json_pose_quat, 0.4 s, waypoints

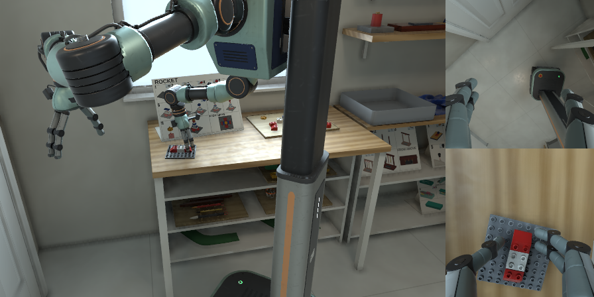R 471 -247 34, -17 -9 -98, -70 71 6, 47, tips 0 -33 145, 12 31 147, -12 32 147. L 369 396 335, 0 0 -100, 0 -100 0, 126, tips 0 75 145, 12 -74 147, -12 -74 147. Base. Camera -362 973 717, 43 -79 -43, -88 -47 -1
{"right": {"position": [0.471, -0.247, 0.034], "rotation": [0.098, 0.381, -0.919, 0.010], "gripper": 0.047, "thumb": [0.000, -0.033, 0.145], "index": [0.012, 0.031, 0.147], "middle": [-0.012, 0.032, 0.147]}, "left": {"position": [0.369, 0.396, 0.335], "rotation": [0.001, 1.000, 0.000, -0.001], "gripper": 0.126, "thumb": [0.000, 0.075, 0.145], "index": [0.012, -0.074, 0.147], "middle": [-0.012, -0.074, 0.147]}, "base": [0.000, 0.000, 0.000]}

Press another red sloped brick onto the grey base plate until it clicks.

{"right": {"position": [0.472, -0.270, 0.084], "rotation": [0.090, 0.331, -0.939, 0.003], "gripper": 0.059, "thumb": [0.000, -0.039, 0.145], "index": [0.012, 0.038, 0.147], "middle": [-0.012, 0.038, 0.147]}, "left": {"position": [0.368, 0.396, 0.336], "rotation": [0.000, 1.000, 0.000, 0.000]}, "base": [0.000, 0.001, 0.000]}
